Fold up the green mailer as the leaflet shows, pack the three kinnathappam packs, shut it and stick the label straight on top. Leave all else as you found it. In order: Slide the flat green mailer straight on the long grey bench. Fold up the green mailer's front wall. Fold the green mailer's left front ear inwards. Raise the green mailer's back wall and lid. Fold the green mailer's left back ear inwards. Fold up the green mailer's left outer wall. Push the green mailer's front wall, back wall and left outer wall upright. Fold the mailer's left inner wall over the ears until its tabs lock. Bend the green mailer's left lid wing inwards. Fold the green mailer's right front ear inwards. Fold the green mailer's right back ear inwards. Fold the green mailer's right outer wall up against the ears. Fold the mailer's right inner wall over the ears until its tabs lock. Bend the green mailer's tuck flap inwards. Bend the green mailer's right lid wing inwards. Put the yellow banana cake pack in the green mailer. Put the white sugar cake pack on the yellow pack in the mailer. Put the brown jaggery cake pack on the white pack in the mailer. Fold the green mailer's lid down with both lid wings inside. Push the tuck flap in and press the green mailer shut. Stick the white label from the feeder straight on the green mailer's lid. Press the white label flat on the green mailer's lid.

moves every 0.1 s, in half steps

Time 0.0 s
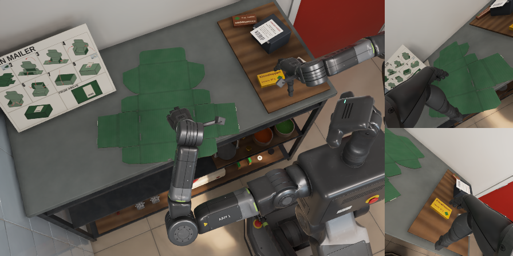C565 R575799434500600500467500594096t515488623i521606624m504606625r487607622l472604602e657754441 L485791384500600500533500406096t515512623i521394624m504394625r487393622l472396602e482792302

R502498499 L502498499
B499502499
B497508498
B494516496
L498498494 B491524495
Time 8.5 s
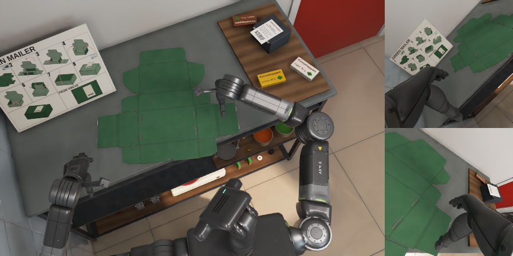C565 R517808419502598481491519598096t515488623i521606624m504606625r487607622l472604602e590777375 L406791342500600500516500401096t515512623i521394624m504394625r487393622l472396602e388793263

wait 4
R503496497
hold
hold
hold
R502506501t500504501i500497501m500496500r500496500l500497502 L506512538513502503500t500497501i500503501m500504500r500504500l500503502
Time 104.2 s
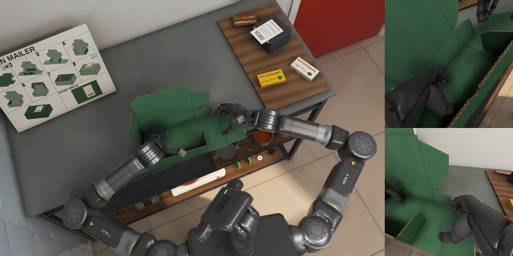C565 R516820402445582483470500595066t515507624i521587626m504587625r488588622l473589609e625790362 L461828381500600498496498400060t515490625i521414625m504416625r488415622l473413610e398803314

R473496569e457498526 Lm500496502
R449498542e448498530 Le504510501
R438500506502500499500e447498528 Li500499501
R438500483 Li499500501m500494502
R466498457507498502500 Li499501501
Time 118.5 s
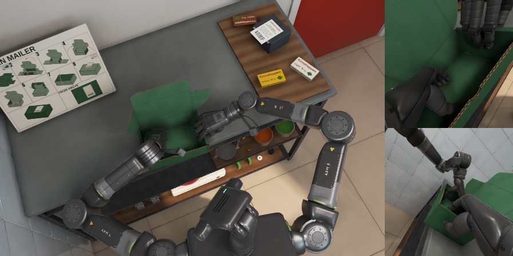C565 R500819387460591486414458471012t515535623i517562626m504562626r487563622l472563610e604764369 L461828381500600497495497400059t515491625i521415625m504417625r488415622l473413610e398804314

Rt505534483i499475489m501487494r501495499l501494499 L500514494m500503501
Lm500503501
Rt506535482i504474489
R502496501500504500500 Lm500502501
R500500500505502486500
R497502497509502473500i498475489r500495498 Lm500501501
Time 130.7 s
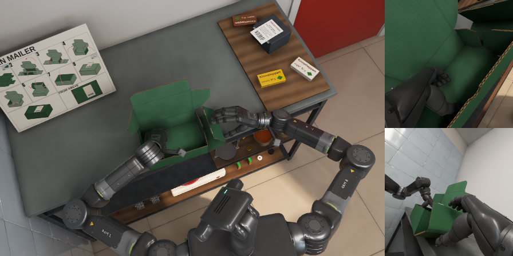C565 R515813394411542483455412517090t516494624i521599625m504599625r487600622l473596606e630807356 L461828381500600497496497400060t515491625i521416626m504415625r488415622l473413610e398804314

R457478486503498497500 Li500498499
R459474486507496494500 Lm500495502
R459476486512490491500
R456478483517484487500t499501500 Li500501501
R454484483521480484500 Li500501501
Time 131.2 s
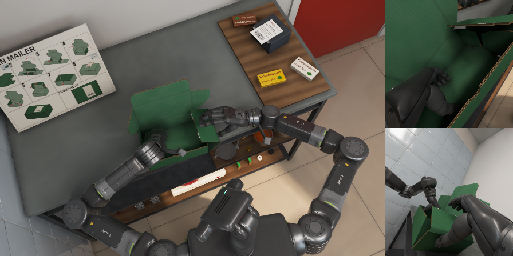C565 R504808390416550480448415505091t515493624i521599625m504599625r487600622l473596606e624802362 L461828381500600497496497400061t515491625i521415625m504415625r488415622l473413610e398804314

R454490483525478483500
R454496481526476481500t500502501 Li500501500
R458500482526478483500t500503501
R472502489517486487500
Rt500504501 Li500501500
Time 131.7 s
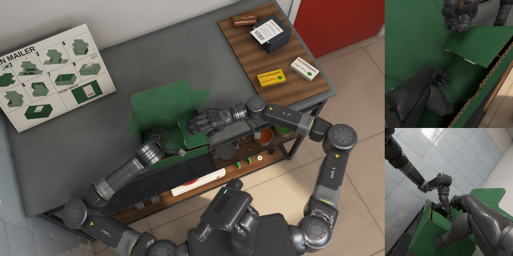C565 R496809386427565477438424481091t515493624i521599625m504599625r487600622l473596606e613791369 L461828381500600497495497400060t515491625i521415625m504415625r488415622l473413610e398804314

hold
Li500502500
Rt499503500
R498500499500500500500t499500500i500495500m500495500r500496500l499495502 Lm500495501
R496502499502500493500t499499500
R496502499503500489500i500496500m500495500r500496500l499494502
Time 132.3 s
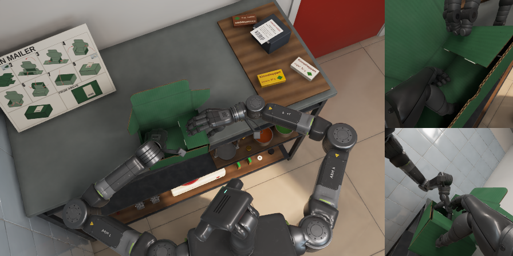C565 R496809386429567478436426480088t515492624i521594626m504595625r487597622l473589609e612790369 L461828381500600497496497400060t515491625i521416625m504416625r488415622l473413610e398804314

R496504501505500486500i500496500m500495500r500496500l500496500
R496506499505500486500t500501500i500496500m500495500r500496500l500498500
R496506499506500482500t500501500i500496500m500495500r500496500l499500499
R493508498506498478500i500496500m500495500r500496500l499502499 Lm500495502
R493508498508498475500i500496500m500495500r500496500l499503498
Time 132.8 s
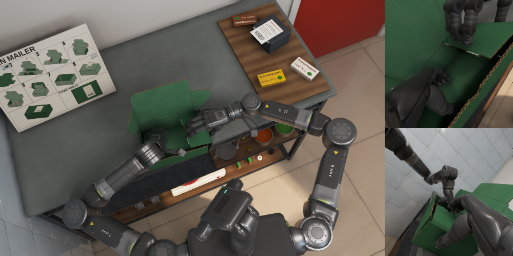C565 R495811386439577481427436477083t515491624i521589625m504588625r488591622l473582611e609781370 L461828381500600497496497400060t515491625i521415625m504415625r488415622l473413610e398804314

R493510498509500473500t500501500i500496500m500495500r500496500l499504498 Li501502500
R495510497509500473500i500496500m500495500r500496500l499508498
R495510497511500470500i500496500m500495500r500496500
R497510497510500466500i500495500m500495500r500495500
R498508499511500464500i501495500m500495500r500495500e456422491
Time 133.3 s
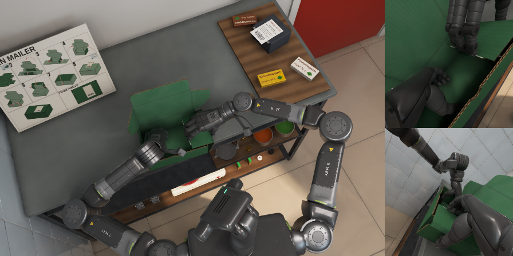C565 R494815386460591487413458472075t515491624i520583625m504581625r488585622l472589609e602767370 L461828381500600497496497400060t515491625i521416625m504416625r488415622l473413610e398804314

R498510499511500464500i501495500m499500500r500495500e451424486
R498514499513500463500i500495500r500495500 Lm499495502
R499520498513500462500i500495500r500495500
R502520499511500464500m500501501r500495500 Li499501500
R504524501508500469500r500495500 Li499501500
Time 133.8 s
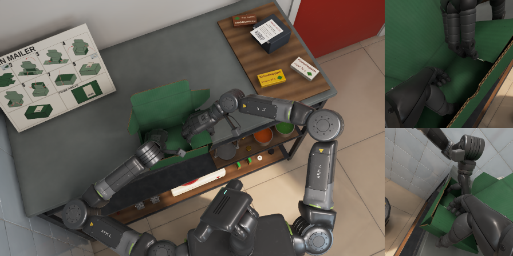C565 R494815386490599498405489470075t515492624i521581626m504582624r488579622l472590609e589750366 L461828381500600497495497400060t515491625i521416625m504414625r488415622l473413610e398804314

R507528502505500474500
R512530505505500478500r500494500 Lm500498502
R514532505503500481500
R516536506503500481500t500511502i500496500m500499501r500497500 Li500499500
R519538508501500479500t501528503i500487499m500494500e482500501 Lm499500502
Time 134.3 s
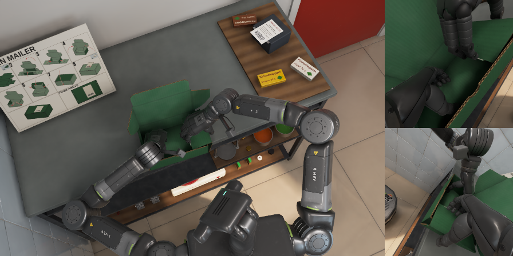C565 R494815386500600503405501470070t515497625i521583625m504583624r488580622l472590609e583745364 L461828381500600497495497400061t515491625i521416625m504413625r488415622l473413610e398804314

R520540507501500479500t502543499i499478496m500489499l500499500e481506505
R523542508500500477500t502542496i499475496m500487499e481508505 Lm499501502
R523544508502500477500l500498500e478506504
Rl500498501e480504503 Lm499502502
R523546508l500497501e485508506
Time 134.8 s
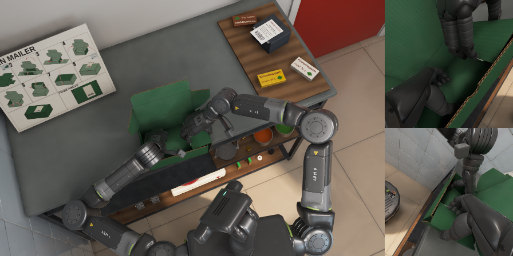C565 R495815387503600504405505469062t516509626i521585625m504587624r488584622l472588610e583745364 L461828381500600497495497400061t515491625i521416625m504413626r488415622l473413610e399804314

R523546508e486512508 Lm499503501
R525544508499502482500l500501500e487508506
R525544510r500492499l500501500 Lm500503501
R525544510500502484500 Lm500503501
R527544509497502488500l500501500 Lm500504501
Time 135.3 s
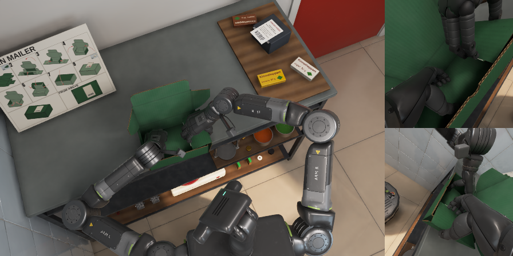C565 R496815387502600504405503470061t515512626i521587625m504589624r487584622l472587610e586747365 L461828381500600497495497400061t515491625i521416625m504414625r488415622l473413610e399804315

R527542509493502498500
R528540511491500506500
R527538509490500511500 Lm499505501
R527536509491500513500
R522532505490500515500
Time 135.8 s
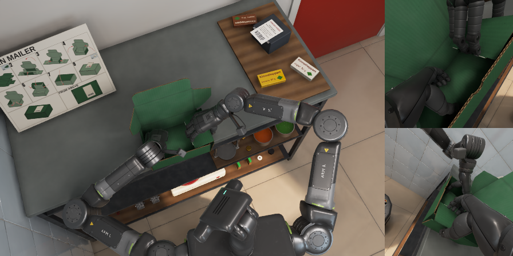C565 R499816388486599498406486470059t515514626i521588626m504588625r487583621l472587610e595755367 L461828381500600497495497400058t515491625i521415625m504419625r488415622l473413610e399804315

R516528504490500517500
R513524503489500520500 Lm499498502
R513520503489500521500 Lm499496502
R513518503490500523500
R511516503491502519500 Li500502501m500494502
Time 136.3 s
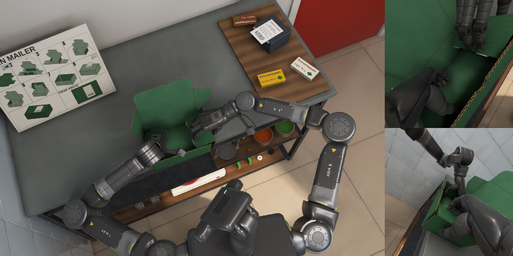C565 R500817388467594491411465471051t514516626i520581626m504584626r488578621l472587610e604766369 L461828381500600497495497400058t515491625i521415625m503421625r488415622l473413610e399804314

Rt502527495i500476496r500495499 Lm500493502
Rt502519497i500481497m500489498r500495499 Lm500492501
Rt502512498i500485497m500491498r500496500l500502499 Lm500491501
Rt502506499i500488498m500493499r500498500 Li500503500m500491501
Rt501501500i500492499m500496500 Lm500492501
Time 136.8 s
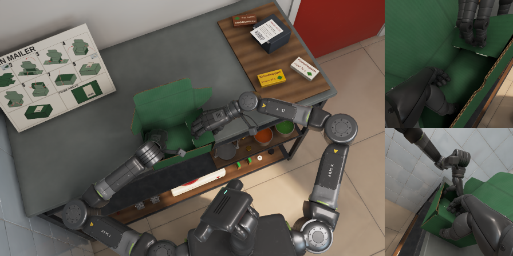C565 R500817388463592490412462472050t514515626i520579625m504581625r487576621l473586610e606769369 L461828381500600497495497400060t515491625i521414626m504418625r488415622l473413610e398804314

Rt501495500i501496500m500498500r500500501l500504499 Lm500492501
Rt501490500i501499500m500499500 Li500504500m500491501
Rt501490500i500498500m500498500
Ri500497500r500499500 Li500505500
Lm500492501
Lm500492501
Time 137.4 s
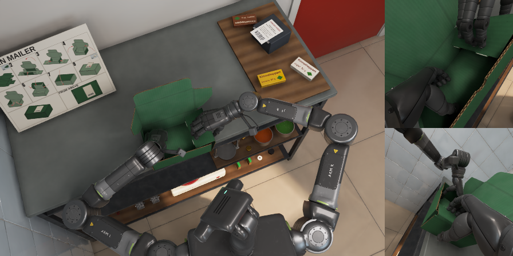C565 R500817388463592490412461473063t515503626i521580625m504582625r487578622l473590609e607770369 L461828381500600497495497400061t515491625i521414626m504415625r488415622l473413610e398804314

hold
Li499506499
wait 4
Li500500501m500494502
hold
Li501499501
Lm500495502
Li501498500m499495502
Li501497500
Lm499496502
Li500497500
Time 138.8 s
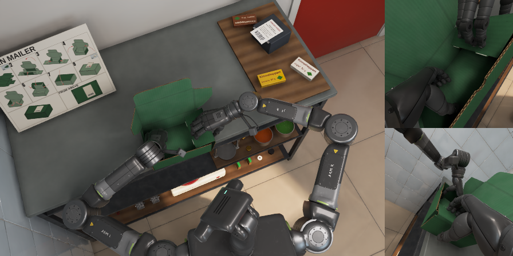C565 R500817388463592490412461473063t515503626i521580625m504582625r487578622l473590609e607770369 L461828381500600497495497400060t515491625i521417625m504415625r488415622l473413610e398804314

Li500497500
Li500497500
hold
Li500498500m499496502
hold
hold
Li499498501m499497502
Li499499501
Lm500497502
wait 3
Li500499500
Li500499499
hold
hold
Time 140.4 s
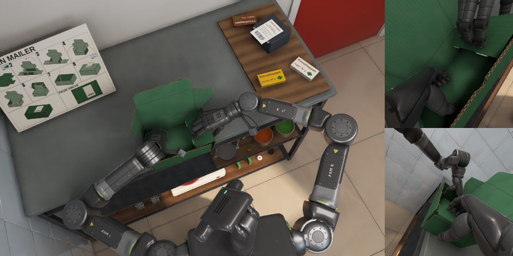C565 R500817388463592489412461473063t515503626i521580625m504582625r487578622l473590609e607770369 L461828381500600497495497400061t515491625i521415625m504415625r488415622l473413610e398804314

Li500501500
Lm500497502
hold
hold
hold
hold
Lm500497501
hold
hold
Lm500498502
hold
hold
hold
Lm499498502
hold
hold
hold
Rr500499500
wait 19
R500510500498498507500
R500504500494496516500
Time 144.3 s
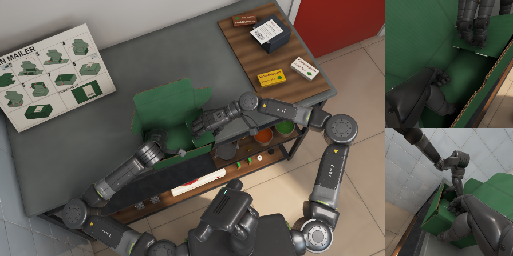C565 R500817388460591488414458472063t515503626i521580625m504581625r488577622l473590609e607771370 L461828381500600497495497400060t515491625i521416625m504416625r488415622l473413610e398804314

R498496501491496521500r500499500
R498488499491496521500 Lm500497502
R498484499492498523500t500501500r500499500 Li501499501
R498484499494498522500i500499500m500499500 Li501498501
R498488499496498516500t500504500i500498500r500499500
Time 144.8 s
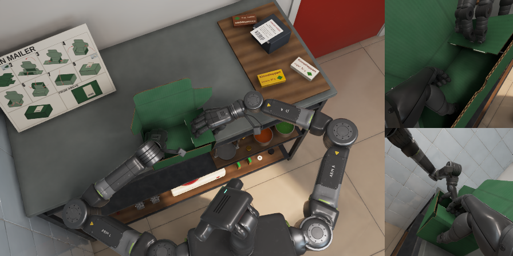C565 R499814388444581481423441473062t515500626i521577625m504579625r488576622l473590609e610781370 L461828381500600497495497400059t515491625i521417626m504416626r488415622l473413610e398804314

Rr500499500 Li500498500
R500498500499500502500t500504500 Lm499496501
Rt500504500m500499500r500499500
Ri500499500 Li500497500
Rt500504500m500498500r500499500
Ri500499500 Lm500496501
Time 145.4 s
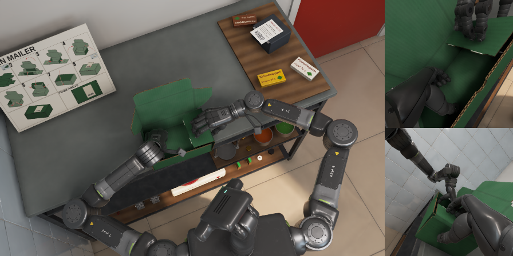C565 R499813388443580481425440474059t515502625i521575625m504577625r488575622l473590609e611783370 L461828381500600497495497400060t515491625i521416626m504416625r488415622l473413610e398804314

R493498496t500505500i500498500r500499500 Li501497499
R484494494m500499500
R481494492t500506500m500499500r500499500
Ri500498500m500498500
R495498495r500499500
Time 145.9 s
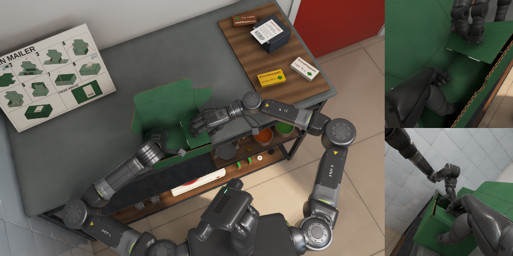C565 R497813387443580481424440474058t516500625i521572625m504575625r488573622l473590609e609783370 L461828381500600497495497400060t515491625i521415625m504416625r488415622l473413610e398804314

hold
Rr500499500 Li500499501m500495502
hold
R499498498500500500500r500499500 L499498498500500500500
Li499499500
Rt500509500i500499499m500499500r500499500 L500500500
Rt500508500i500498500m500498500 Li500501500
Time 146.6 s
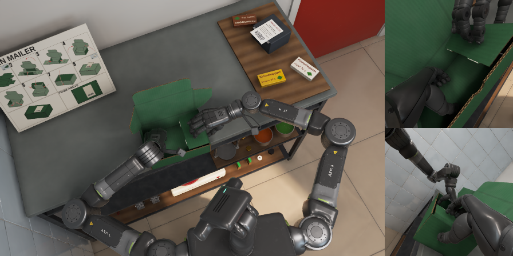C565 R497813387443580481424440474052t516505625i521570625m504574625r488572622l473590609e609782370 L460828381500600498496498400062t515491625i521414625m504412626r488415622l473413610e398804314

Ri500498500m500498500r500499500 Lm500499501
Rt499508500i500511501m500508501r500510500l499496500
Rt498508499 L503506497m500502500
R496498499t498508499m500507500 L503514495494502500500
Rt498508499l500498500 L503518495492502500500m501502500
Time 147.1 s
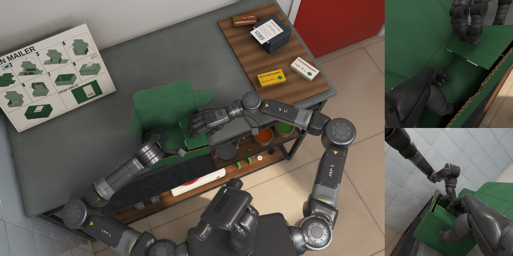C565 R497813387443580481424440474057t516509624i521580626m504581626r488581622l472586609e609782370 L461828381500600498496498400062t515491625i521415626m503413626r488415622l473413610e398804314

Lm501503500
Rt498509500
Rt498510500 Lm502504501
R496498499
Rt498510499 L502516493m502504501
R493502498504502491500t497511499
R491504496506504478500 Lm501504501
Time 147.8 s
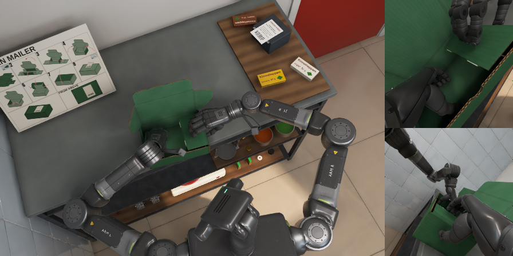C565 R497813387444580481424441474056t516510624i521581626m504581625r488581622l472584609e609781371 L461828382500600497496497400061t515491625i521416625m504414625r488415622l473413610e398804314

R488506493510506468500t497511499
R488506493510506468500 Lm501504501
R488508495510506468500t498510500
R489510497510504466500 Lm501505501
R488510495510502466500t499510500
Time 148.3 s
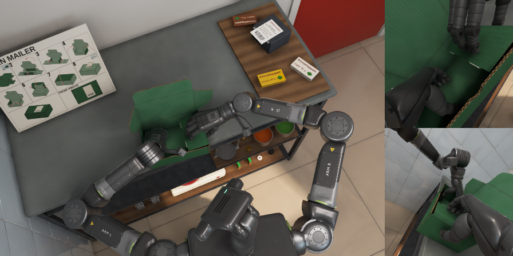C565 R496815387468594491409467475053t514513624i521581626m504581625r488581622l472584609e601764370 L461828382499600498496498400060t515491625i521416625m504414625r488415622l473413610e398804314

R488512495510502466500
R488514495510500466500 Li500499500
R489514497510500466500
R490514494510500466500t500509499 Lm501506501
R490514494510500466500 Lm501506500
